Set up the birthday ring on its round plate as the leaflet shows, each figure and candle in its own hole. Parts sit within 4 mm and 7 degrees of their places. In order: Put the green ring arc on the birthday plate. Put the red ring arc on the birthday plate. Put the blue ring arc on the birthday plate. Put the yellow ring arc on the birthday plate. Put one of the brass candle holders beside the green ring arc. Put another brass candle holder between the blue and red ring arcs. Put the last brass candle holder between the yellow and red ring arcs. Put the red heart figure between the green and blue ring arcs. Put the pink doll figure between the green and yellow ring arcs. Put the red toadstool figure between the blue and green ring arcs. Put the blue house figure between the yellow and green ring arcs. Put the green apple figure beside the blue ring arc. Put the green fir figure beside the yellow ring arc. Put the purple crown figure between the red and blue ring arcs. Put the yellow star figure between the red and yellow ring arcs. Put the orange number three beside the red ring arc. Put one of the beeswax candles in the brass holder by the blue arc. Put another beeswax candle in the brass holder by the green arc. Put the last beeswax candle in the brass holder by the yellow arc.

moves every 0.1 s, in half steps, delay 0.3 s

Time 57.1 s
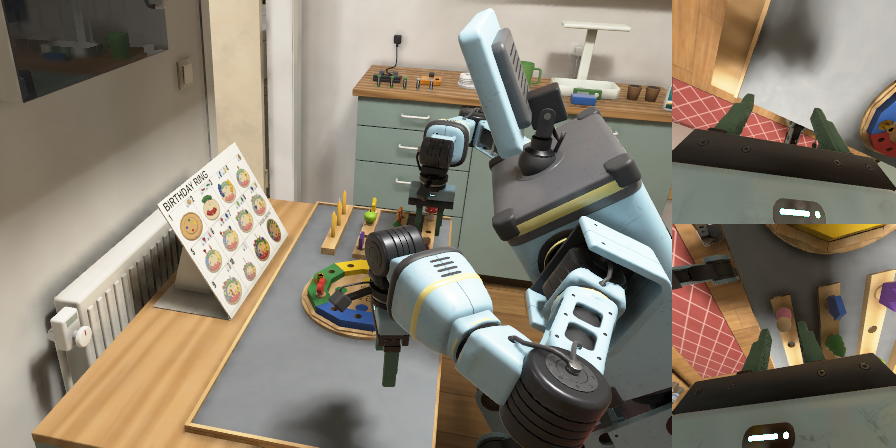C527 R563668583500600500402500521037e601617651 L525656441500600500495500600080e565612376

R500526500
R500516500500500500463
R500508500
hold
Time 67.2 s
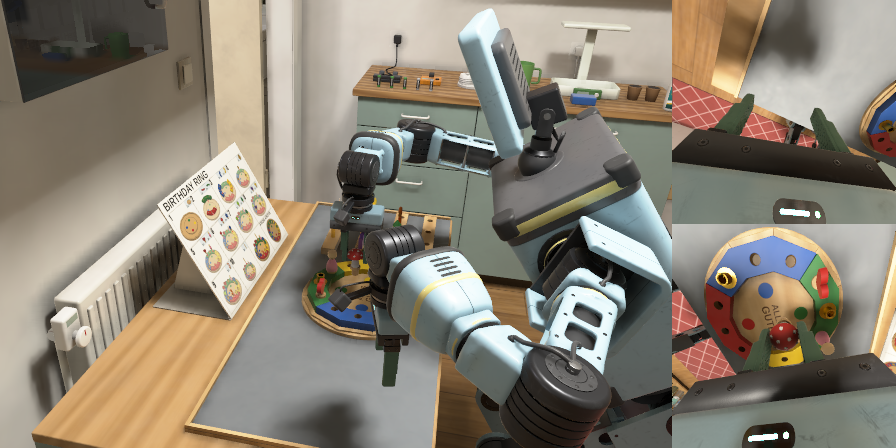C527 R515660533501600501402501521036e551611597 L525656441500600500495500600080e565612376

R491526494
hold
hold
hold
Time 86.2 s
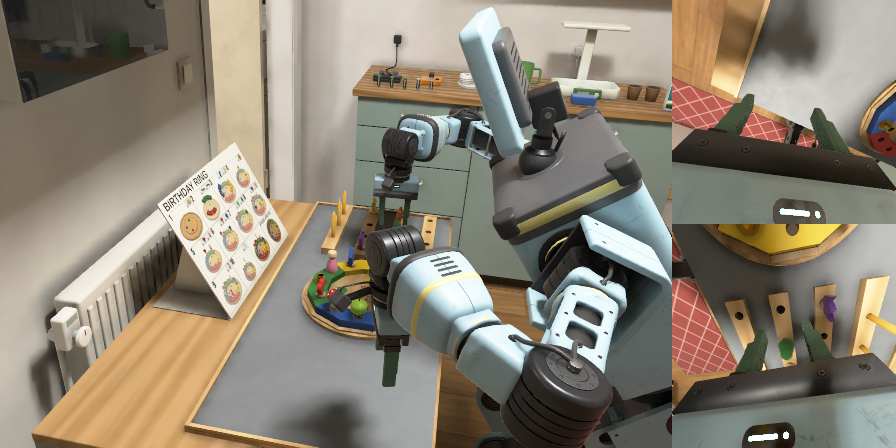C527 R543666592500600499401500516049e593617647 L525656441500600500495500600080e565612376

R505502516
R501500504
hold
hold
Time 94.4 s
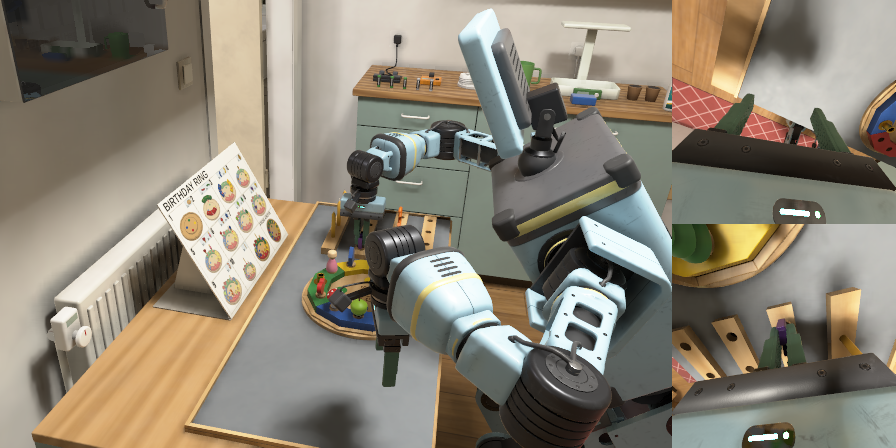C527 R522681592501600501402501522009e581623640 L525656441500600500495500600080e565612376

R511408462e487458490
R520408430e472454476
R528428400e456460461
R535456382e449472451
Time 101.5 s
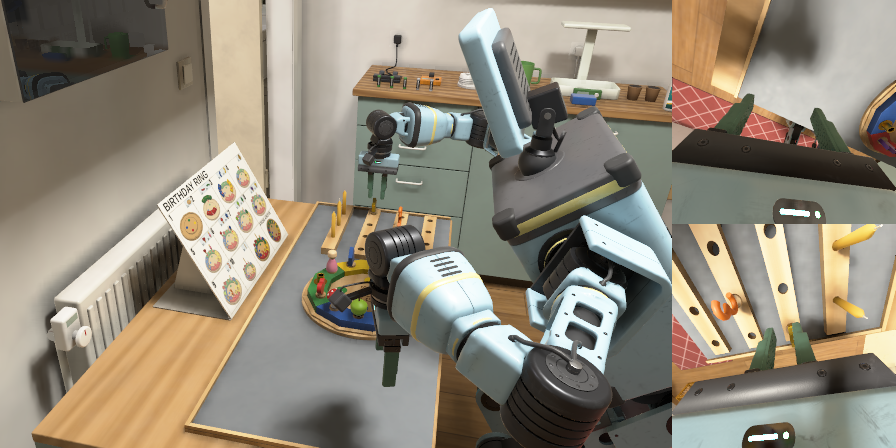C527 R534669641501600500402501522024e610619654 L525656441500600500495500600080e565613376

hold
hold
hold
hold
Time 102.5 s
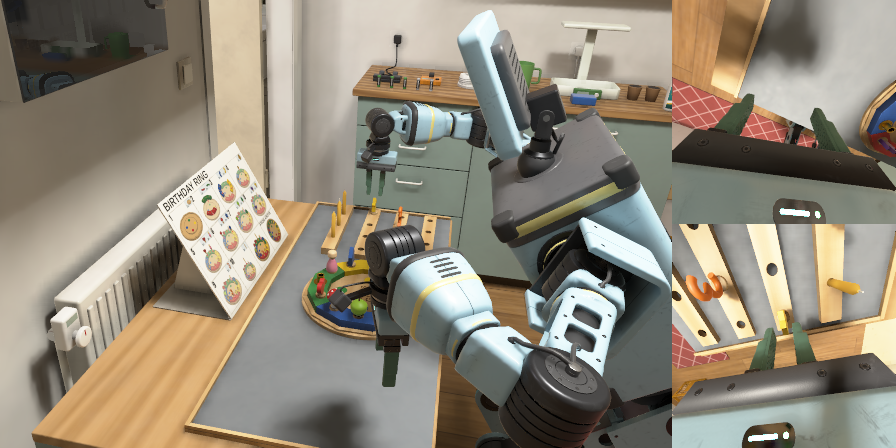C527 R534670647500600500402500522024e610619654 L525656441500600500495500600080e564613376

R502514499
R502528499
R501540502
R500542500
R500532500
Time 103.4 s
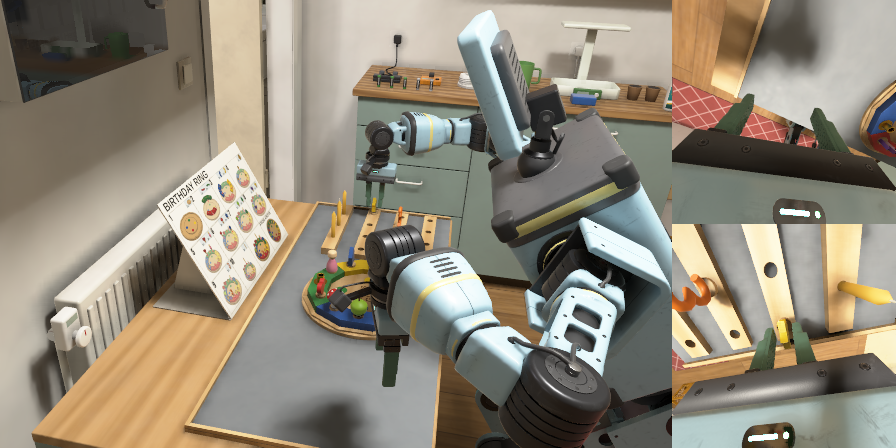C527 R534679647500600500402500522023e611621654 L525656441500600500495500600080e564613376

R500498500
R500486500
R499468498
R501444492
R505424479
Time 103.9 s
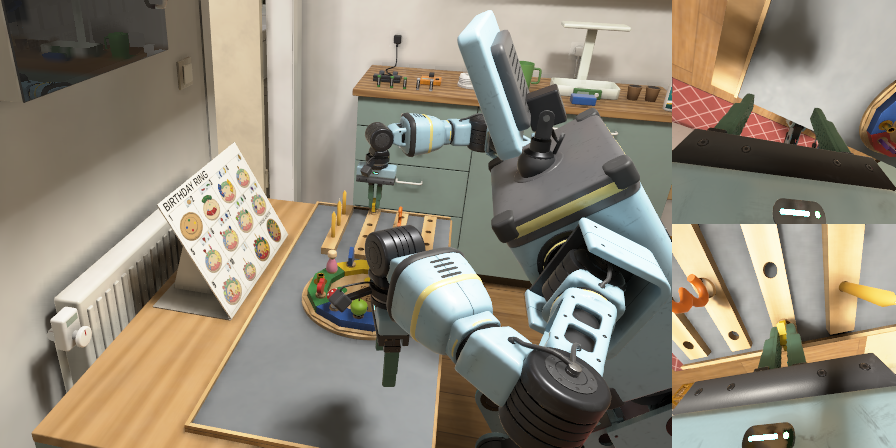C527 R534680647500600500402500522009e611622654 L525656441500600500495500600080e565613376

R510420446e496472498
R514430408e486474495
R516458381e481482494
R519486371
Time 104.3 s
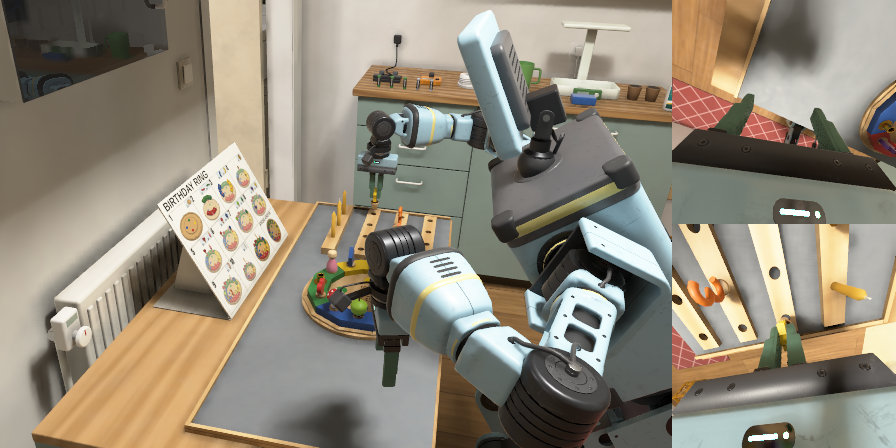C527 R534669645500600500402500522009e611619654 L525656441500600500495500600080e564613376

R521500367
R520508366
R520512366e442494478
R520512366e430492470
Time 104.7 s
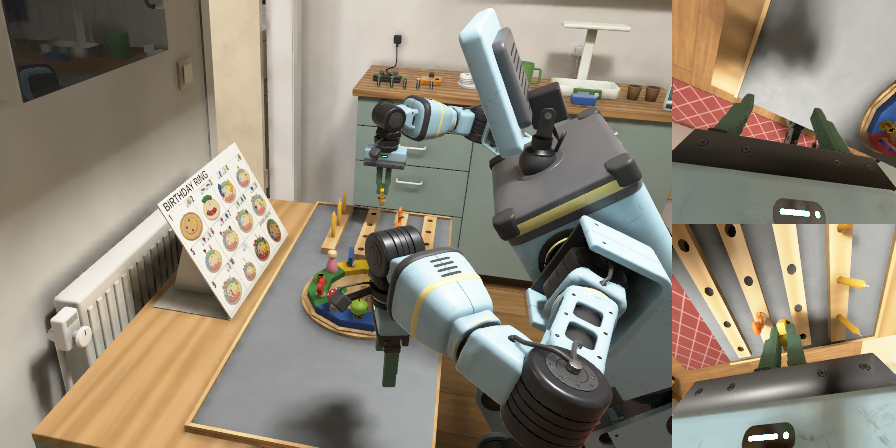C527 R537659625500600501402500522009e607615653 L525656441500600500495500600080e565612376

R520512366499498498500e421490461
R520512366
R518510367
R520512366
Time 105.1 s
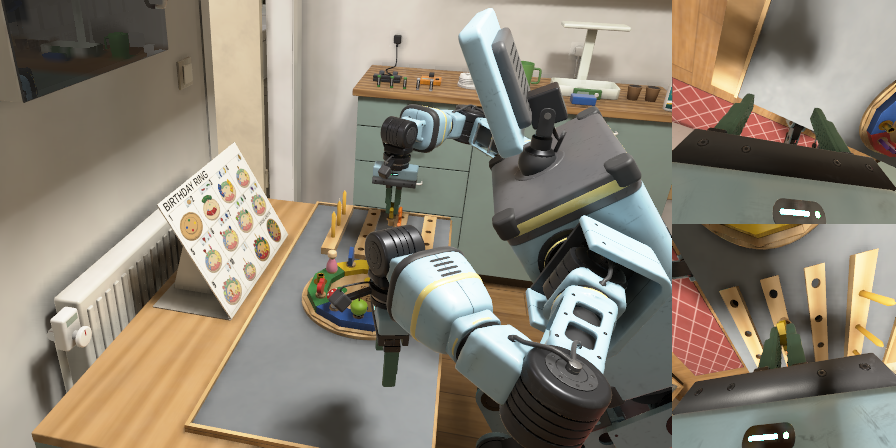C527 R541660596500600501402499522009e595614648 L525656441500600500495500600080e565612376

R519512371e411492417
R518514380
R512520416
R507528452
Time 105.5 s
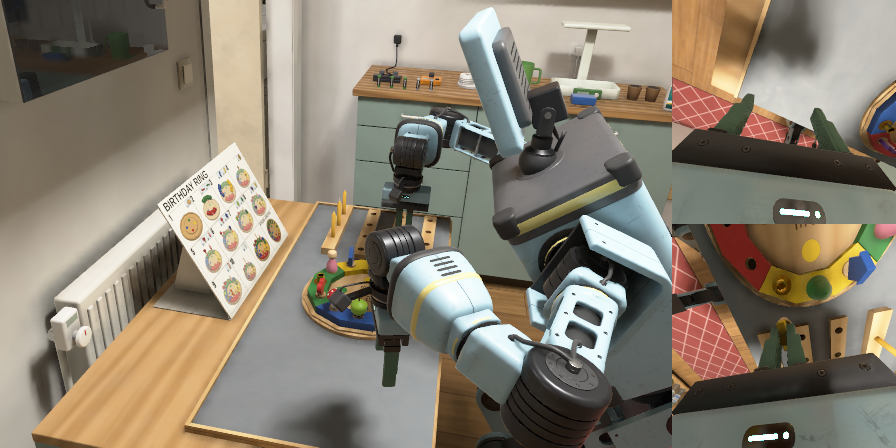C527 R546663564500600501402500521009e574613634 L525656441500600500495500600080e565612376

R501520482
R499508496
hold
R500500500
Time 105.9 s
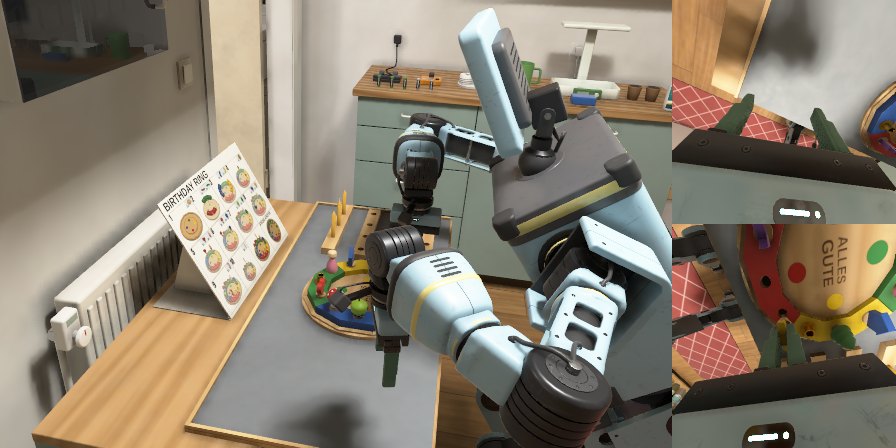C527 R548667544500600501402500521009e562614620 L525656441500600500495500600080e565612376

R500500500
R500508500
R499516498498502501500
R500520497
R502520499
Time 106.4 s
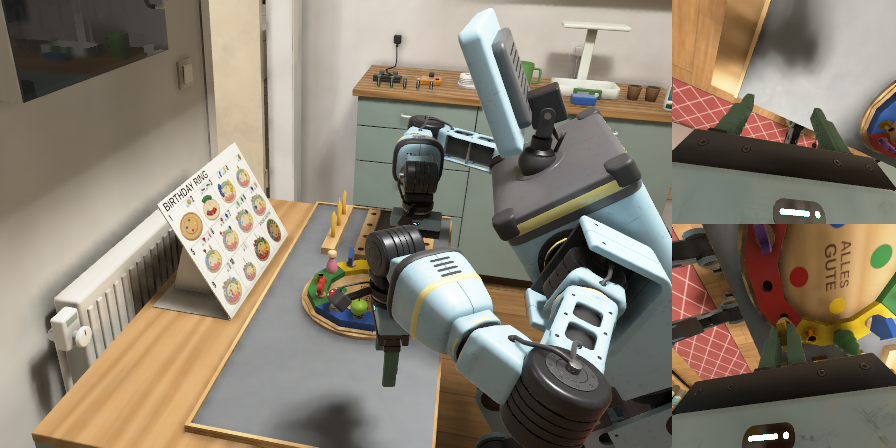C527 R548668544500600500402500521009e561615620 L525656441500600500495500600080e565612376

R500520500
R500520500
R500518500
R500514500
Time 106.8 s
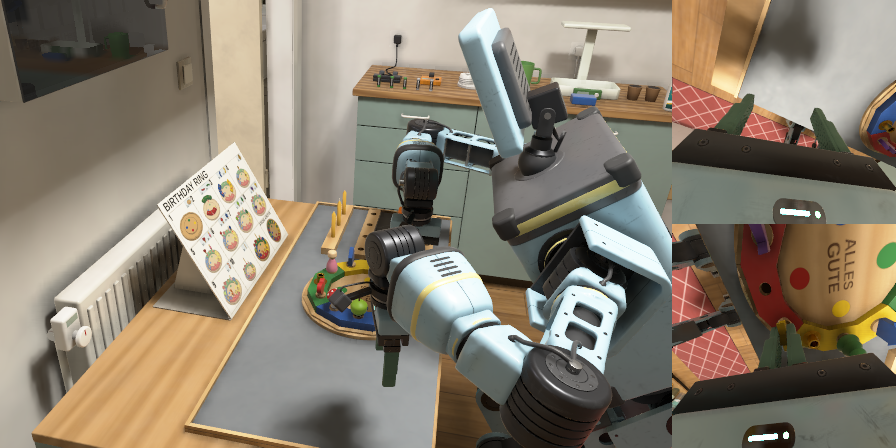C527 R548673543499600500402499522009e561617620 L525656441500600500495500600080e565612376

hold
R500506500
hold
hold
R500506500500500500510
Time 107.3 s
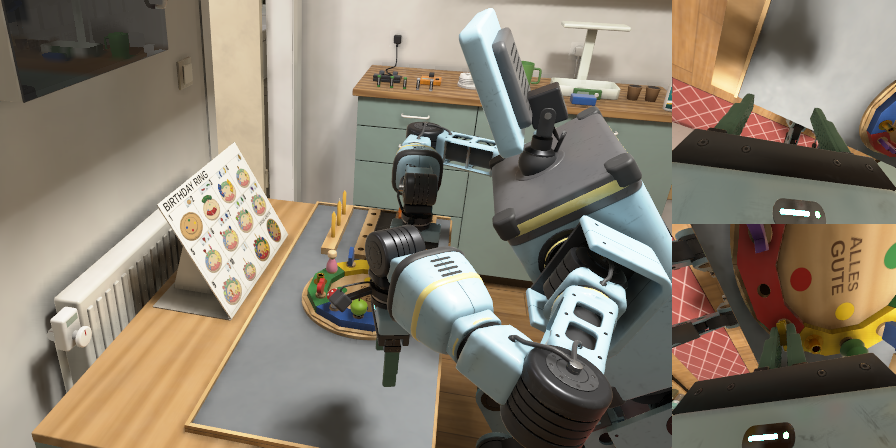C527 R548675543499600500402499522009e561619620 L525656441500600500495500600080e565612376

R500506500500500500509
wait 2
R500486500
R500464500
R500442503e503460500
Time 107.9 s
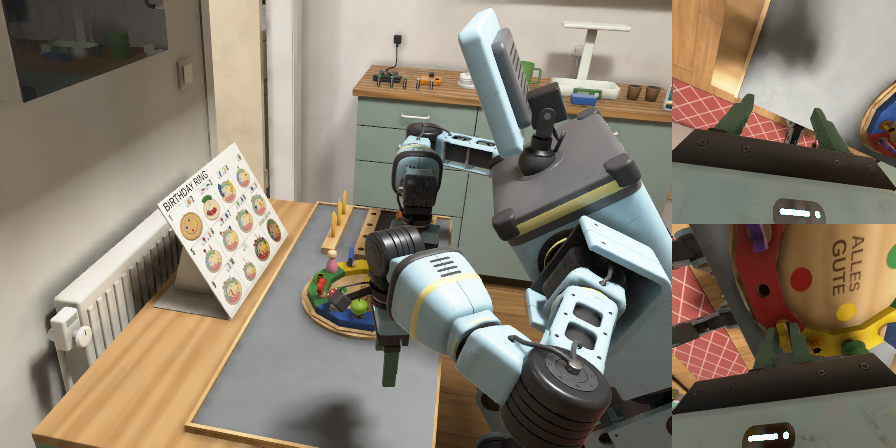C527 R548676543499600500402500522018e561619620 L525656441500600500495500600080e565612376

R500426510
R500438537
R501470579
R503496615
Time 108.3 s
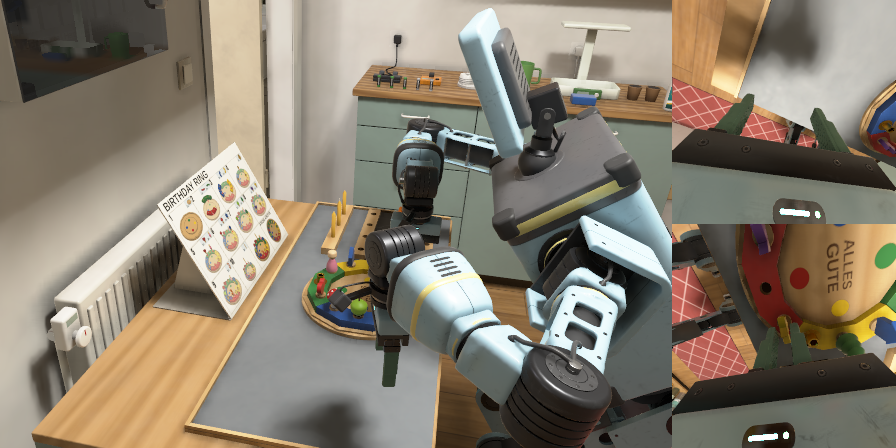C527 R548669544499600500402499522018e562615620 L525656441500600500495500600080e565612376

R503508632e601516597
R504512639502498499504e613512588
R504512639e615516574
R504510639e614516560
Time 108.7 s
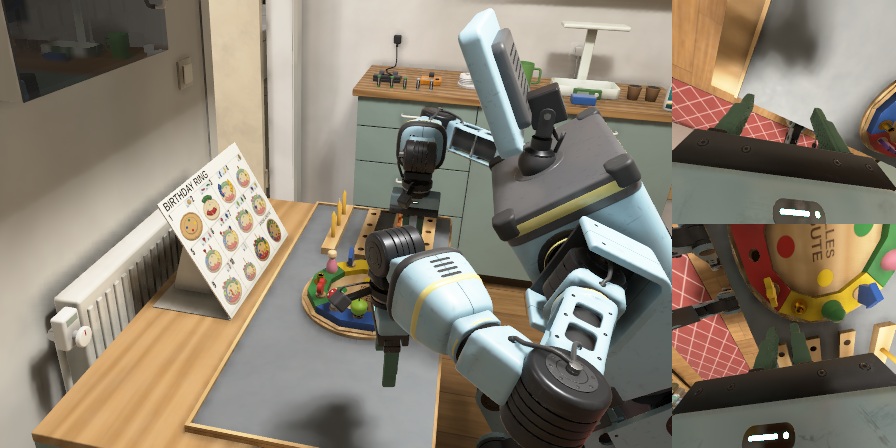C527 R549661555499600499402499522018e572612633 L525656441500600500495500600080e565612376

R502510638e613512548
R502510638
R503512635
R501510616
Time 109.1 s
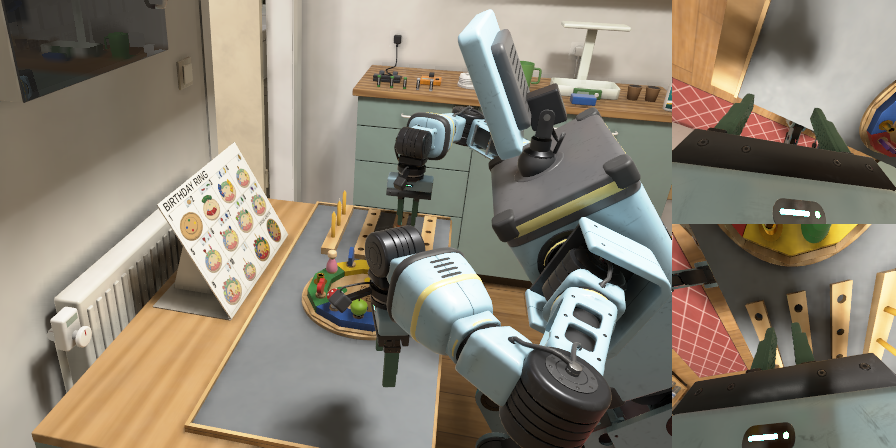C527 R550663589500600499402500521022e598616649 L525656441500600500495500600080e565613376

R502506586
R500502550
R499500518
hold
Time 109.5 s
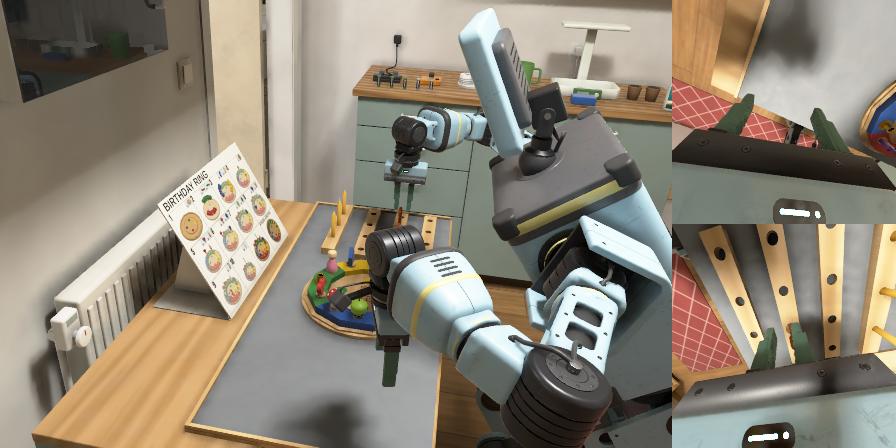C527 R551665615500600499402500521022e618618655 L525656441500600500495500600080e565612376

R500500500
hold
R499510498
R498528497500502500500
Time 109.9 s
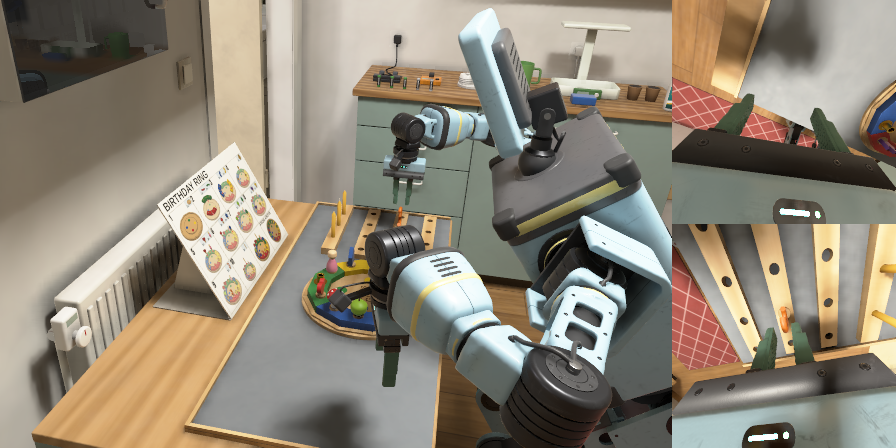C527 R551666624500600500402500521022e621619655 L525656441500600500495500600080e565612376

R499542498
R498548501
R500544500
R500534500
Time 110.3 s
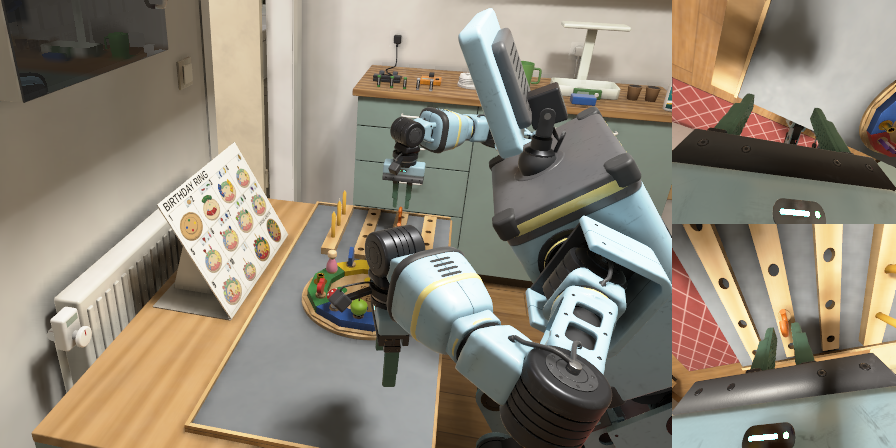C527 R551670624500600500402500522022e621619655 L525656441500600500495500600080e565612376

R500518500500500500478
R500508500
hold
hold
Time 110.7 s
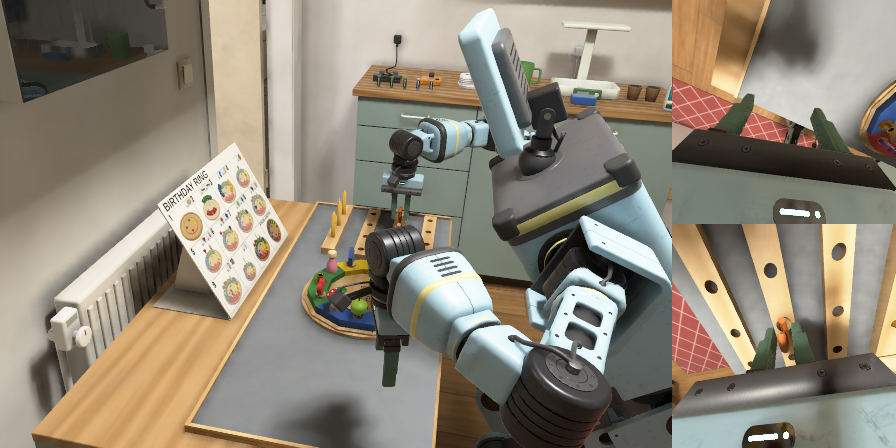C527 R551678624500600500402500522021e621621655 L525656441500600500495500600080e565612376

R500492500
R500478500
R500458497e497484500
R500438493e494478499
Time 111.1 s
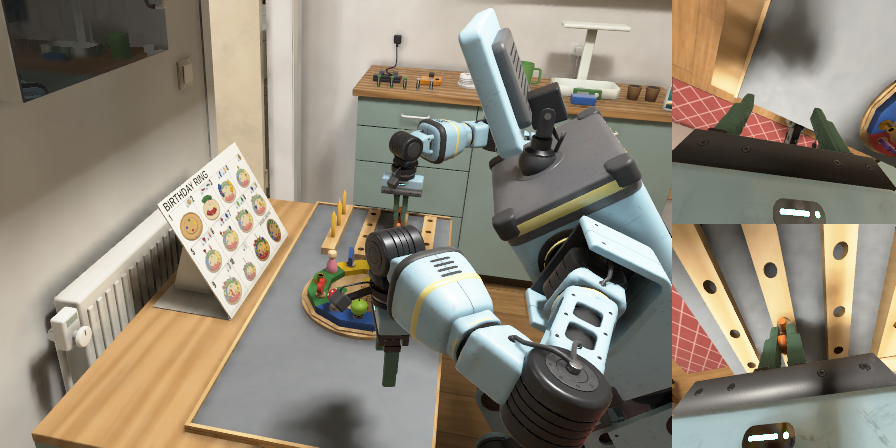C527 R551678624501600500402501522009e621622655 L525656441500600500495500600080e565612376

R501432467
R500440426
R497456392
R498470377
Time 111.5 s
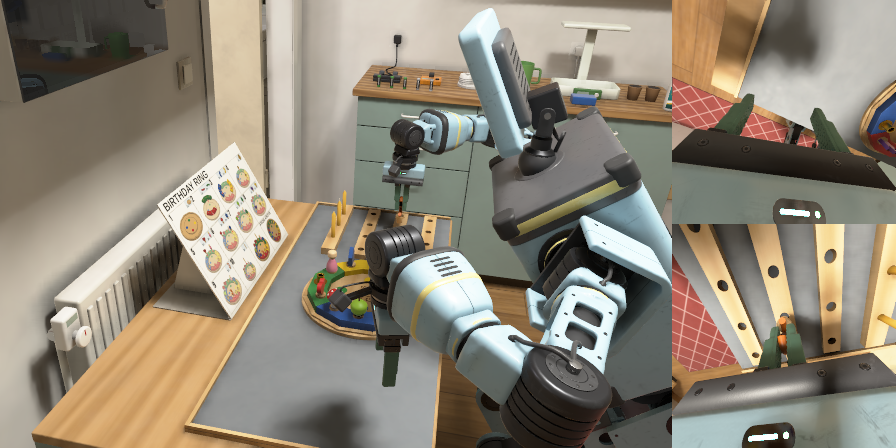C527 R551668623500600500402500522009e620619655 L525656441500600500495500600080e565612376

R499478371e410476472
R501480370
R499480371
R499480371
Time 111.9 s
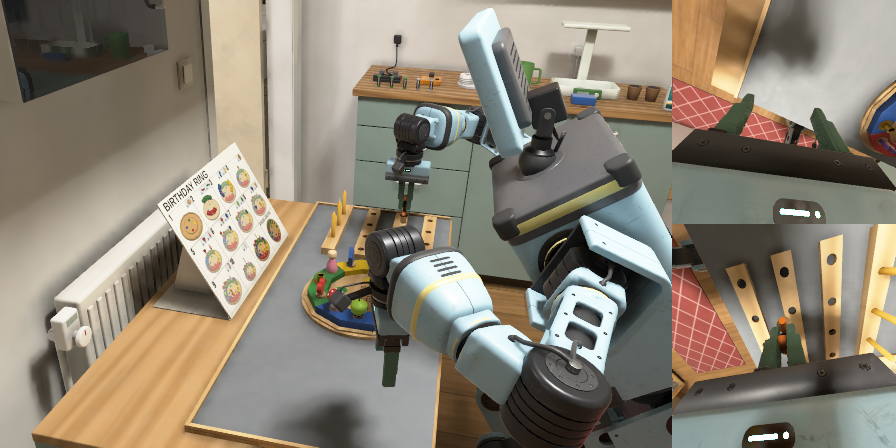C527 R550659599500600500402500522009e607616653 L525656441500600500495500600080e565612376

R498480370e395472426
R498480370500498500500e400466415
R499486371e406470400
R499498371e415478396
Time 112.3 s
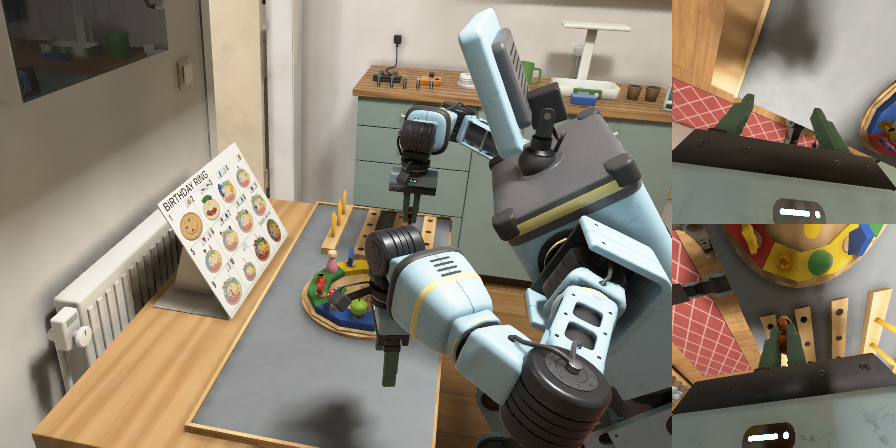C527 R550655571500600500402500522009e585611642 L525656441500600500495500600080e565612376

R498522380
R498552397
R498566427497500500500
R498562464
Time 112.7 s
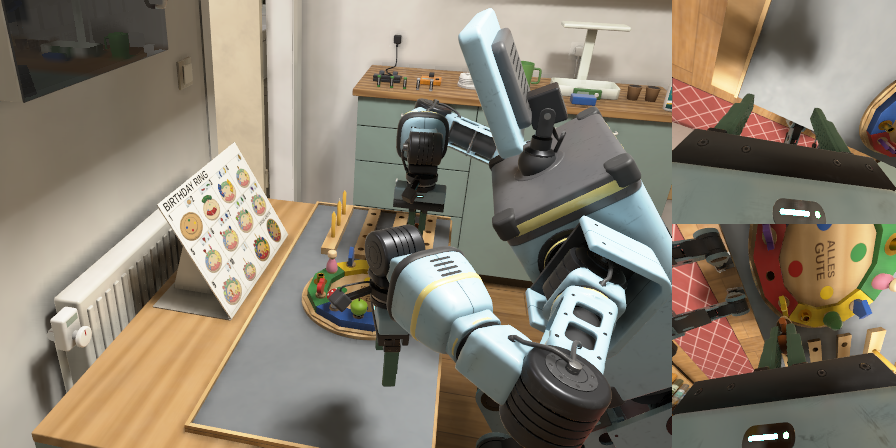C527 R549652546500600501402500521009e564604621 L525656441500600500495500600080e565612376

R498544491
hold
hold
hold
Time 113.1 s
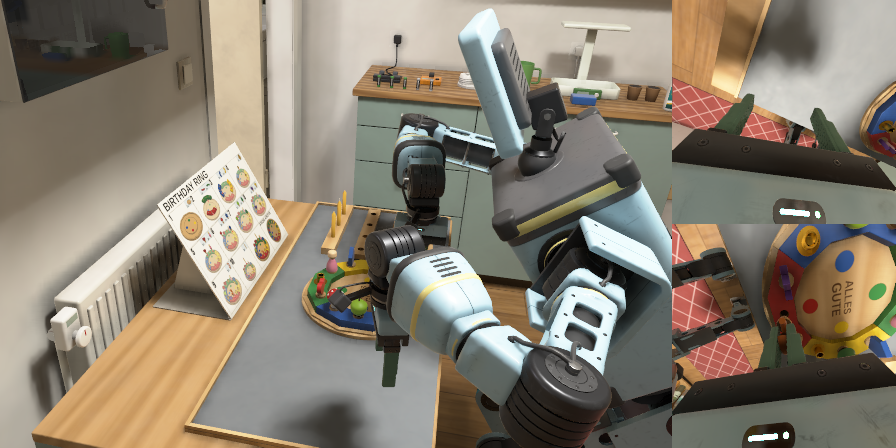C527 R549665529500600500402500521009e554610606 L525656441500600500495500600080e565612376

R500500500
R500504500
R500510500
R500514500500502500500
R500516500
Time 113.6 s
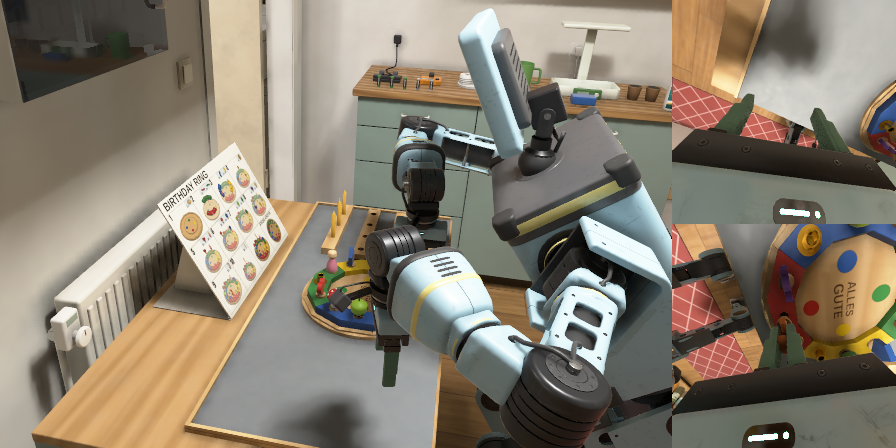C527 R549667529500600500402500521009e554611606 L525656441500600500495500600080e565612376

R500518500
R500520500
R500520500
R500516500
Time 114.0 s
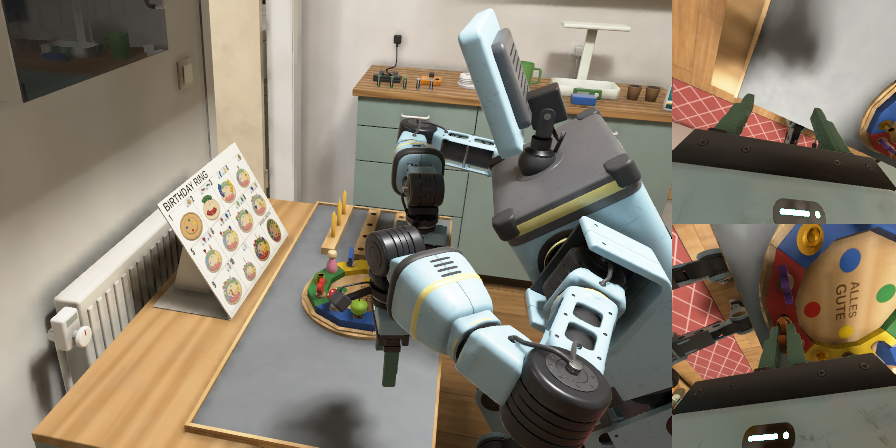C527 R549669529500600500402500522009e554613606 L525656441500600500495500600080e565612376

R500510500
hold
hold
R500500500500500500510
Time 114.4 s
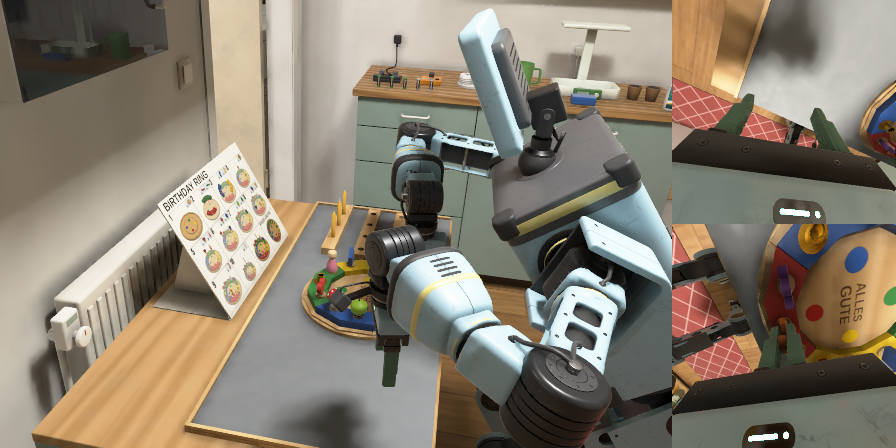C527 R549674529500600500402500522009e554615606 L525656441500600500495500600080e565612376

hold
hold
hold
R500496500
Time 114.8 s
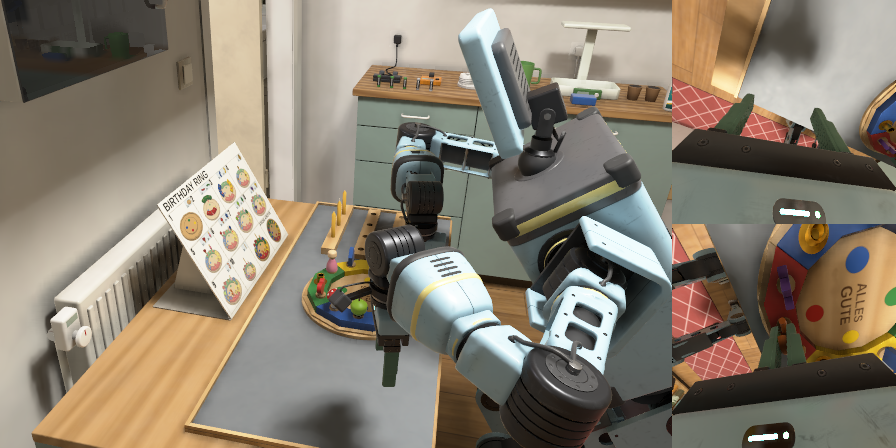C527 R549674529500600500402500522009e554616606 L525656441500600500495500600080e565612376

R500476500e502480499
R498450501e504464502
R498416501e507448502
R498396504
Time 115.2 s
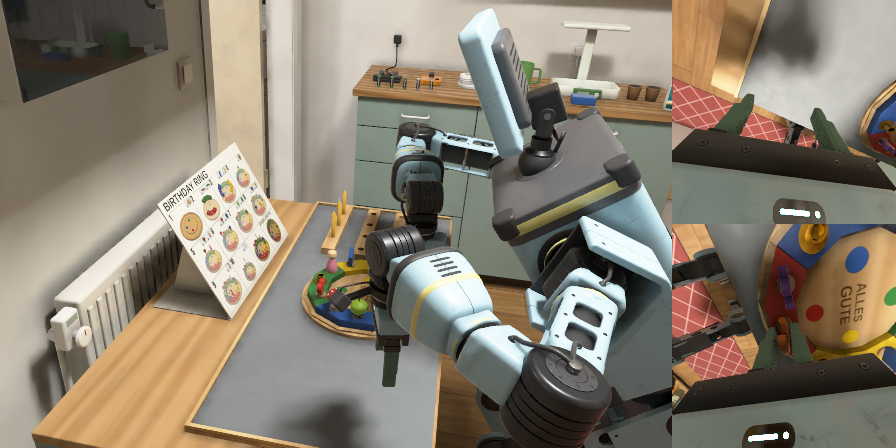C527 R549674529500600500402500522019e554616606 L525656441500600500495500600080e565612376

R484410529
R464442559
R446482588
R433510607500500500503e543520575
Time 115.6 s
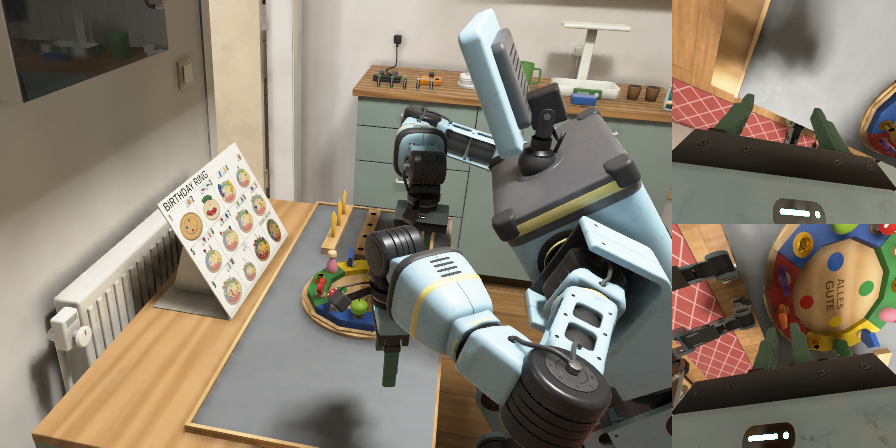C527 R548654530500600500402500522019e555606607 L525656441500600500495500600080e565612376

R428524618e548524574
R428524618
R428524618
R429522615501498502503
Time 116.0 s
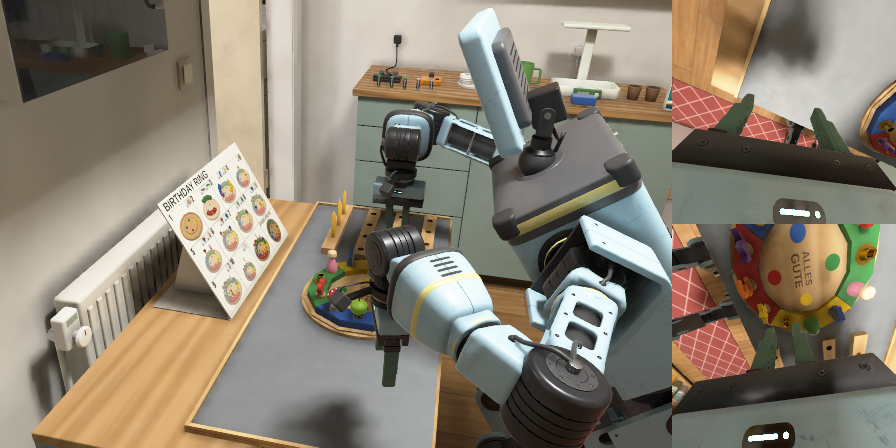C527 R536652550500600500402500522022e563605620 L525656441500600500495500600080e565612376

R427522616
R425524618501500502500e521512522
R427522614e516510515
R433520607e508508507
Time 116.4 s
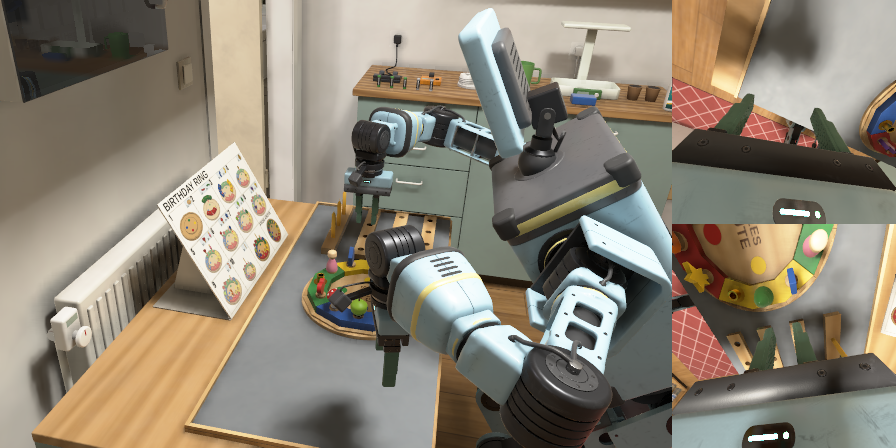C527 R521657576500600500402500521025e572611632 L525656441500600500495500600080e565612376

R448516584
R463512555
R481506524
R493502508
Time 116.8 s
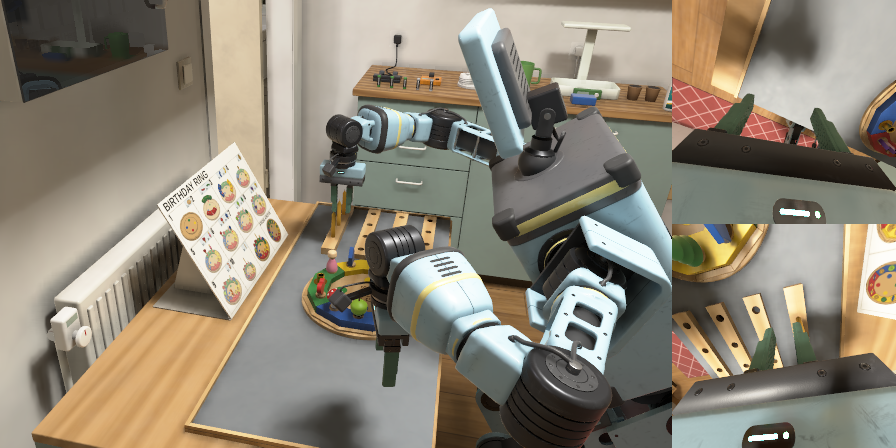C527 R508661598501600499402501521025e575614635 L525656441500600500495500600080e565612376

hold
hold
R498514501
R498530501
R500542503500502500500
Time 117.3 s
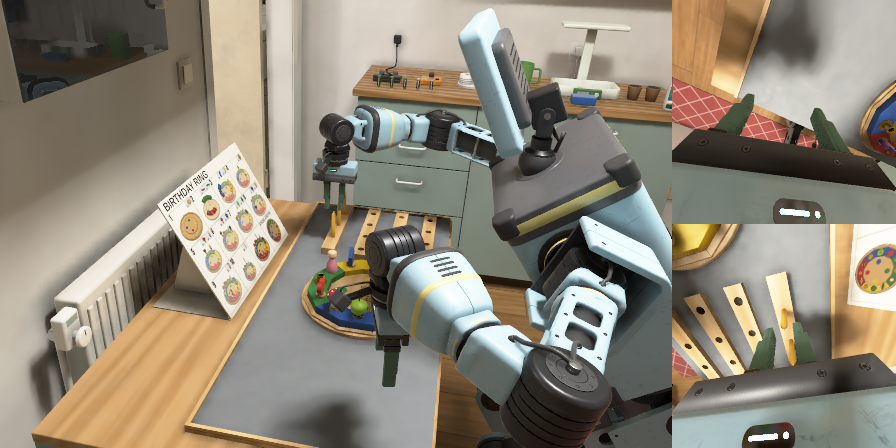C527 R503663606500600500402500521025e574615634 L525656441500600500495500600080e565612376

R500544500
R500536500
R500524500500500500475
R500510500
